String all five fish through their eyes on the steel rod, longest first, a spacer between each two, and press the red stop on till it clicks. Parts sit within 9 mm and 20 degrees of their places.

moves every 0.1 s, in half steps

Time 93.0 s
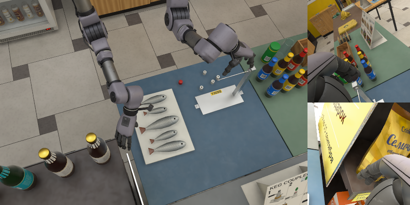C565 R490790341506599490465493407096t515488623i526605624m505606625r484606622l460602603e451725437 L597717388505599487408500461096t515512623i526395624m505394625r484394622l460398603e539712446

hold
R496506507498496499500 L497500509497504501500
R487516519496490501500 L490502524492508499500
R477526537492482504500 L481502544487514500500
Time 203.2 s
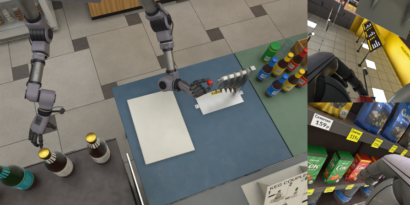C565 R380824352498598479456480413096t515488623i526605624m505606625r484606622l460602603e377758462 L581769401583450526481517597009t514472624i522440626m505455563r488457555l472460551e524749476

hold
L503500500502500496500
hold
hold
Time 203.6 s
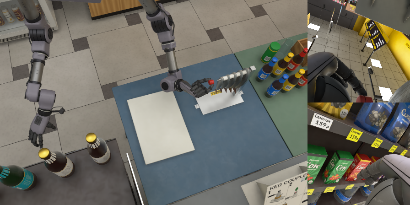C565 R380824352498598479456480413096t515488623i526605624m505606625r484606622l460602603e377758462 L582769400580446524482516597009t514472624i522440626m505455563r488457555l472460551e525749475

L511500505500500503500
L523500508498500504500
L524500510
L519500506
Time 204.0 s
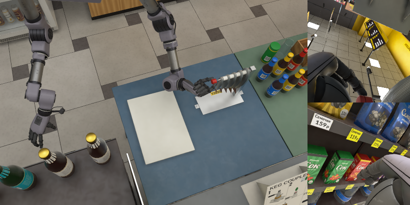C565 R380825352498598479456480413096t515488623i526605624m505606625r484606622l460602603e377758462 L586769402581447525482517597009t514472624i522440626m505455563r488457555l472460551e527748475

L516500506
L516500506t504488497
L511500505
hold
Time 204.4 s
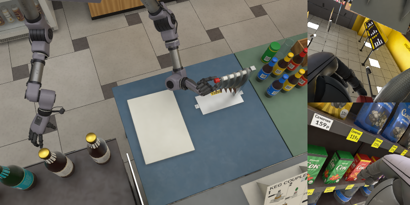C565 R380825352498598479456480413096t515488623i526605624m505606625r484606622l460602603e377758462 L589769403581447525482517597009t516472624i522440626m505455563r488457555l472460551e528747475

hold
hold
hold
L507500503t502479493i498521492m500500501r500500501l500500501
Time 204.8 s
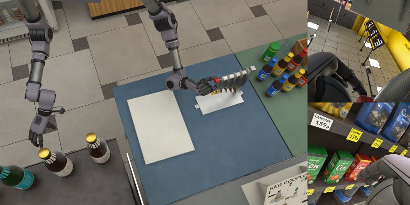C565 R380824352498598479456480413096t515488623i526605624m505606625r484606622l460602603e377758462 L589769403581447525482517597009t516472625i522440626m505455563r488457555l472460551e528747475

L515500504t504467487i498531484
L519500506t504464484i497534481
L518500504t506464484i497535480
L523500508t509464484m500500499l500500499
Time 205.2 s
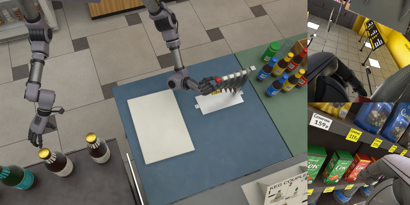C565 R379824352498598479456480413096t515488623i526605624m505606625r484606622l460602603e377758462 L591769404581447524482517597006t509469623i521442625m505455563r488457556l472460552e530746475

L526498509
L523496508t513465484
Lt511466485i497534480r500500499
hold
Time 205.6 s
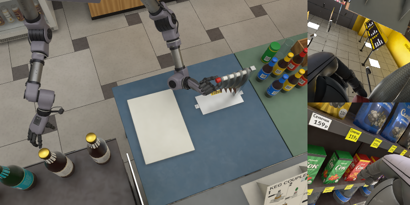C565 R379824352498598479456480413096t515488623i526605624m505606625r484606622l460602603e377758462 L592770404581447524482517597004t506468623i521442625m505455563r488457556l472460551e530746475

hold
L512494503
L503494500
L497494500
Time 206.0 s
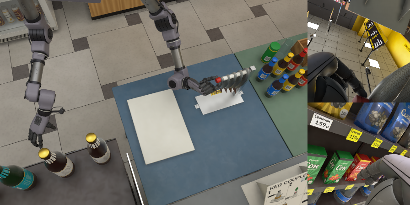C565 R380824352498598479456480412096t515488623i526605624m505606625r484606622l460602603e377759462 L592770404582448524482517597004t506468623i521442625m505455563r488457555l472460551e530746475

L493494497
hold
L494496499
hold
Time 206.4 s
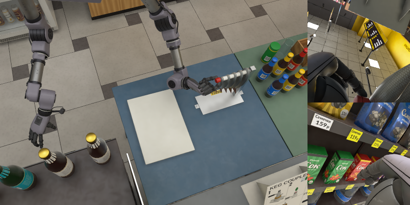C565 R380824352498598479456480412096t515488623i526605624m505606625r484606622l460602603e377759462 L591769404582448524482516597005t507469623i521442625m505455563r488457555l472460551e529747475

hold
L490496497
L481496494
L477498492
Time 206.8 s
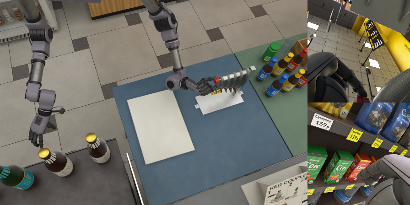C565 R380824352498598479456480413096t515488623i526605624m505606625r484606622l460602603e377758462 L589769403582447524482517597005t507469623i521442625m505455563r488457555l472460551e529747475

L478498494
L488498497
L497500500
Lt513470488i497531483
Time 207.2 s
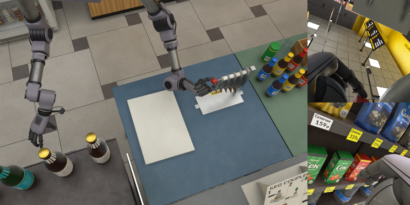C565 R380825352498598479456480413096t515488623i526605624m505606625r484606622l460602603e377758462 L586769402581447525482517597004t505468623i521443625m505455563r488457555l472460551e527748475

Lt512477493i498524489m500499499r500499500l500499499
Lt512486497i499516494r500499499
Lt511489498i499513495
Lt508490498i499512496
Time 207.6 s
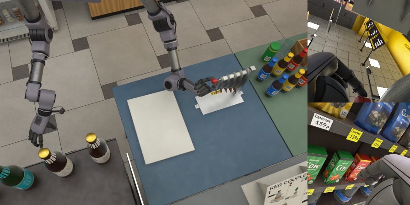C565 R380825352498598479456480413096t515488623i526605624m505606625r484606622l460602603e377758462 L586769402581447525482517597008t510471624i521441626m505455562r488456555l472459550e527748475

Lt504491498i499510496m500500501r500500501l500500501
Lt502491498i499509497
Lr500501501l500501501
Lt501492498i499508497m500501501r500501501
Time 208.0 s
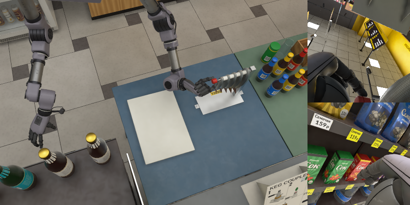C565 R380824352498598479456480413096t515488623i526605624m505606625r484606622l460602603e377758462 L586769402581447525482517597009t511471624i522441626m505455563r488457556l472460551e527748475

Lm500501501r500501501l500501501
Lm500501502r500501501
Lt502493499r500501501
L506500501500498497500i499507498r500500501l500500501
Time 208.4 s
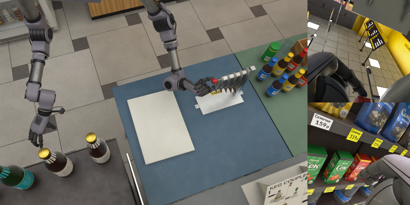C565 R380824352498598479456480413096t515488623i526605624m505606625r484606622l460602603e377758462 L586769402581447525482517597008t510471624i522441626m505456564r488458557l472460552e527748475

L512502503501496494500m500500501r500500501
L515502504503496493500r500500501
L513500505504496495500
L508500504r500500501
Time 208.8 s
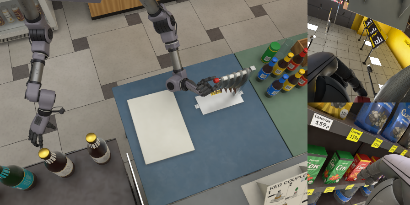C565 R380824352498598479456480413096t515488623i526605624m505606625r484606622l460602603e377758462 L589769403578443526479515597008t510471624i522440626m505456565r488458558l472460552e528748473

L504500502500498500500
Lt502493498i500508497
L500500500i500509497
Lr500500499
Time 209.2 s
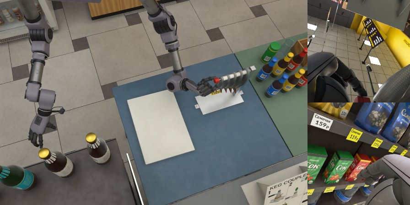C565 R380824352498598479456480413096t515488623i526605624m505606625r484606622l460602603e377758462 L589769403578443526479516596008t510471624i522440626m505456565r488458558l472460552e528748472

L504500502t501492498m500500499
L507500503498500501500l500500499
L507498503494498509500i499509497r500500499
L503496500492498516500i499510497m500500499r500499499
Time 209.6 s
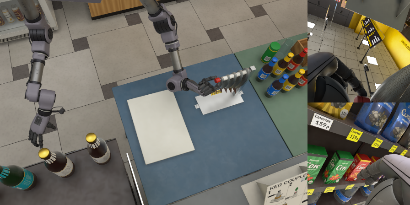C565 R380824352498598479456480413096t515488623i526605624m505606625r484606622l460602603e377758462 L590769403580448529477517596008t509471624i522440626m505456564r488458557l472460552e528747473

L497496500489498523500t502492498
L496494498487496527500m500499499r500499499
L499494498487494529500t501491498i499511496
L499494498485494528500l500499499
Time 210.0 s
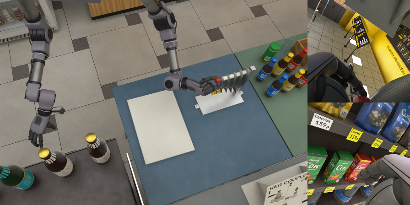C565 R380824352498598479456480413096t515488623i526605624m505606625r484606622l460602603e377758462 L590769403588468535470521593008t509470623i522440626m505455563r488457556l472460552e528747476

L499494498484496529500
L497492500485496528500t502489498i499512496
L498494501489496523500t502488497i499513496
L500496500492498516500i499514495
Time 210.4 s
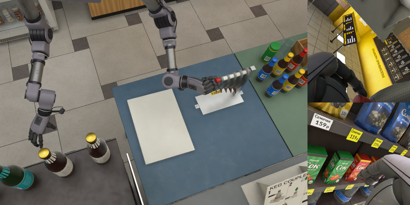C565 R380824352498598479456480413096t515488623i526605624m505606625r484606622l460602603e377759462 L590769403591489540463524590007t508470624i522440626m505455563r488457556l472459551e529746479

L500496500496498508500
hold
hold
Lt502485496i499517493
Lt504474490i498527486m500501501r500501501l500501501
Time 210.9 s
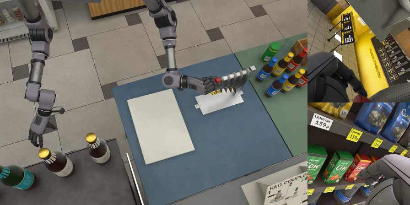C565 R380824352498598479456480413096t515488623i526605624m505606625r484606622l460602603e377759462 L590769403591491541462524589007t508470623i521441626m505455563r488457556l472459551e529746479

L507498503t506467485i497534480
L513498505i497534480m500500499r500501500
L517496507i497533481r500500499
L523494508t512470488r500499499l500499499
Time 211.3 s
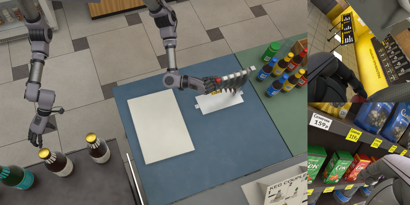C565 R379824352498598479456480413096t515488623i526605624m505606625r484606622l460602603e377759462 L591769403591492540463524590001t501466621i521444625m505455563r488458556l472460552e530746479

L527492510t514471489
L531492512t518470488
L528492512
hold
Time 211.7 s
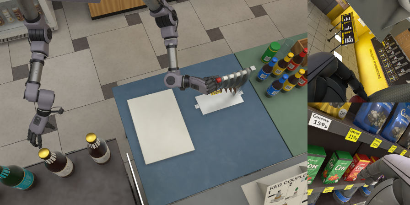C565 R379824352498598479456480413096t515488623i526605624m505606625r484606622l460602603e377759462 L593769404591492540463524590001t499466621i521446624m505455562r488457556l472459551e531745479

hold
L513492508
L504492505
L497492502
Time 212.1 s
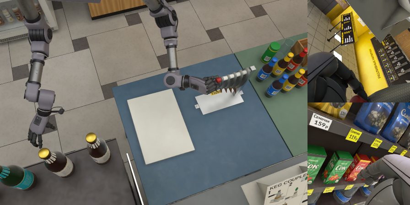C565 R380824352498598479456480413096t515488623i526605624m505606625r484606622l460602603e377759462 L592769404591492540463524590002t500467621i521445624m505455562r488457556l472459551e530745479

L491492501
L493494500
Lt513468487i497533480
hold
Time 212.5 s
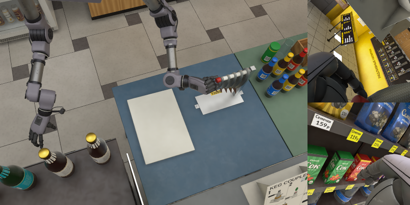C565 R380824352498598479456480412096t515488623i526605624m505606625r484606622l460602603e377758462 L592769403591492540462524590004t504468622i521443625m505455562r488457556l472459551e530746479

hold
L493496500
L490496500
hold
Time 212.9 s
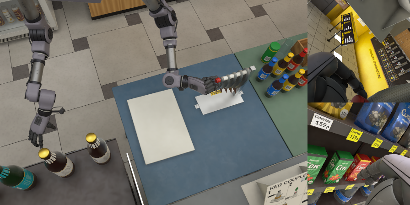C565 R380824352498598479456480413096t515488623i526605624m505606625r484606622l460602603e377758462 L591769403591492540463524590003t503467622i521443625m505455562r488457556l472459551e529746479

L496496501t512469487i497533480
hold
hold
L498496501t511476492i498527486
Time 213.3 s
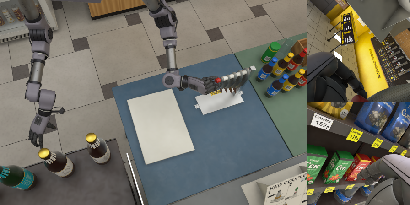C565 R380824352498598479456480413096t515488623i526605624m505606625r484606622l460602603e377758462 L591769403591492540462524590002t502467622i521443625m505455562r488457556l472459551e529746479

L502494503t510482494i498522489
L505494504t509485496i498519491
L508496504t507490498i499513495
L508496504t501496499i499505498
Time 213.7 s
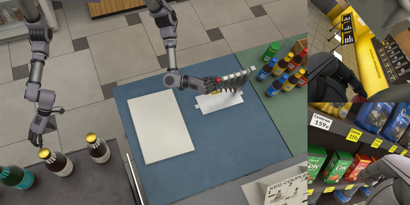C565 R380824352498598479456480413096t515488623i526605624m505606625r484606622l460602603e377758462 L591769403591492540463524590004t503468622i521443625m505455562r488457556l472459551e530746479

Lt499499500i500501500
Lt498499499i500499500
hold
Lt500500499
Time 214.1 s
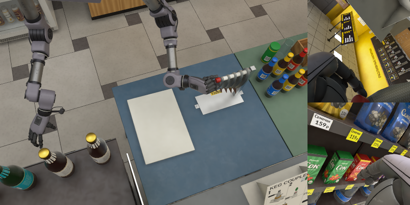C565 R380824352498598479456480413096t515488623i526605624m505606625r484606622l460602603e377758462 L592768404591491541462524589007t502470622i522440626m505455562r488457556l472459551e530746479

Lt500502500i500498500
L501500502t504506501i501493499m500501503r500501503l500501502
Lt508509502i501489499m500502507r500502506l500501504
Lt509508502i501489500m500502508r500503507l500501505
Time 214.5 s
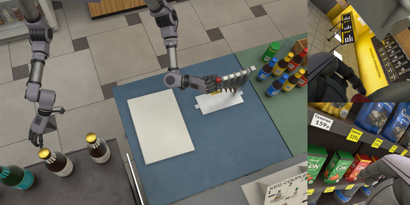C565 R380825352498598479456480412096t515488623i526605624m505606625r484606622l460602603e377758462 L592768404591491541462524589014t506475623i522434625m505456565r488458559l472460552e530745479

Lt508504501i501494500m500501507r500502506l500501505
Li500498501m500499505r500501504l500501504
Lt503500500r500500503l500501503
Lm500499502l500501502
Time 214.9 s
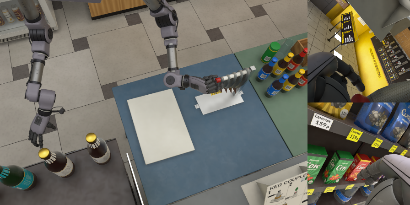C565 R380825352498598479456480413096t515488623i526605624m505606625r484606622l460602603e377758462 L592768404591491541462524589021t514478624i523428626m505456573r489460565l473461558e530745479

Lm500500501
Ll500501501
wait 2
L497500500
L485500496
L473500490
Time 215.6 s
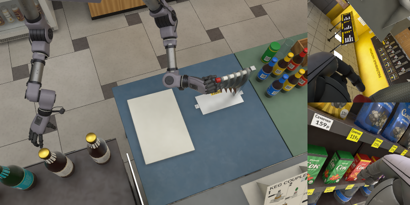C565 R380825352498598479456480413096t515488623i526605624m505606625r484606622l460602603e377758462 L590768403591491541462524589021t514479624i523428626m505456574r489460566l473463560e529746479

L470500489500504500500
L474498494500512500500
L480496500500522503500
L482494503498530504500
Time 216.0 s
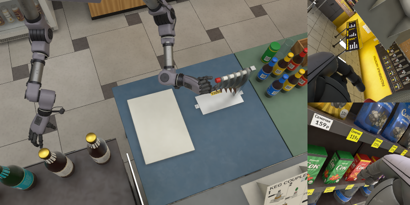C565 R380824352498598479456480413096t515488623i526605624m505606625r484606622l460602603e377758462 L585768402594492533470524592021t514479624i523428626m505456574r489460566l473463560e528746483

L482494503498534504500
L482496503498534504500
L485496503500528503500
L490496503500520503500
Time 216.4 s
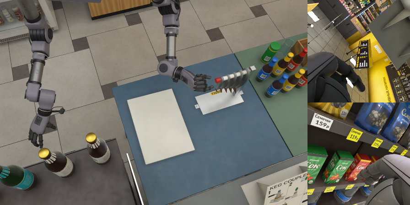C565 R380825352498598479456480412096t515488623i526605624m505606625r484606622l460602603e377758462 L581767401600495508494525597021t514479624i523428626m505456574r489460566l473463560e534739493

L496498501500510503500
L499500498500504500500
hold
hold
Lt501500500
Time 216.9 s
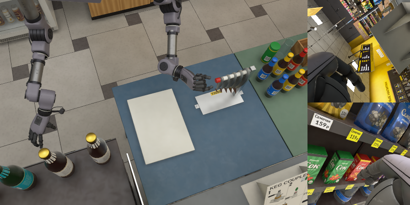C565 R380824352498598479456480413096t515488623i526605624m505606625r484606622l460602603e377758462 L581767401600496505497525597021t514479624i523428626m505456574r489460566l473463560e535738495

Lt515493501i501490500m500500505r500500501
Lt540475493i503467496m500490532r500501516l500501506
Lt551454478i506441482m500447551r499475548l499493528
Lt537440462i506443474m500402530r494423547l492457544
